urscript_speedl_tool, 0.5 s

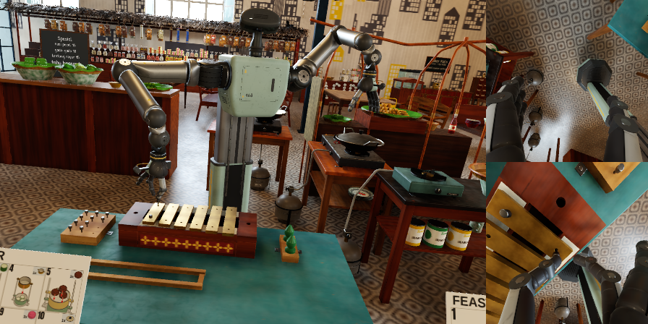R -297 570 1257, -5 100 3, -71 -6 71, 18, tips 0 -18 144, 23 101 130, 0 18 146, -23 101 131. L 590 211 1630, 0 100 0, -91 0 -42, 126, tips 0 76 145, 23 -74 147, 0 -74 147, -23 -74 147. Base. Camera 1517, 3 31 95, 100 -9 0

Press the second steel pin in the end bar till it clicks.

speedl(in_tool([-0.001, -0.005, 0.039, 0.00, 0.00, 0.00]), a=5) # right
rq_move(212) # right
set_thumb([0.000, -0.005, 0.001]) # right
set_index([0.000, 0.002, -0.002]) # right
set_middle([0.000, 0.000, 0.000]) # right
set_ring([0.000, 0.001, 0.001]) # right
speedl(in_tool([0.001, -0.002, 0.001, 0.00, 0.00, 0.00]), a=5) # left
rq_move(0) # left
set_thumb([0.000, 0.000, 0.000]) # left
set_index([0.000, 0.000, 0.000]) # left
set_middle([0.000, 0.000, 0.000]) # left
set_ring([0.000, 0.000, 0.000]) # left
set_base([0.000, 0.000, 0.000])
